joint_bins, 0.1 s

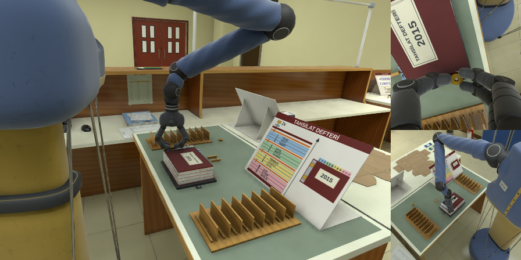R joints 57 75 -100 131 -61 -32 55, 368 -409 885, -1 1 -100, 12 99 1, 14, tips 0 -20 158, 15 14 160, -15 19 161. Torso joints 923. Base. Camera -664 -379 1333, 94 -12 -33, -12 -99 3

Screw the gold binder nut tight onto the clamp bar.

127 128 129 128 128 128 144 1 128 128 128 128 128 128 128 128 128 128 128 128 128
